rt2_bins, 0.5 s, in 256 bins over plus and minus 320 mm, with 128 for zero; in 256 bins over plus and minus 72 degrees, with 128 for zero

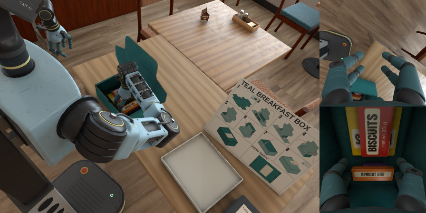R 408 -8 34, 0 0 -100, 98 -20 0, 105, tips 18 -61 132, 19 60 132, -19 62 132, -19 -62 131. L 377 381 150, 14 0 -99, 93 34 13, 39, tips 19 28 131, 19 -28 131, -19 -28 131, -19 28 131. Base. Camera -73 -446 899, 53 29 -80, 60 -79 11

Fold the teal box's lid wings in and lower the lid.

0 128 128 137 128 128 128 4 128 128 128 128 128 128 128 128 128 128 128 128 128 128 128 128 128 128 165 128 128 128 128 128 128 128 128 128 128 128 128 128 128 128
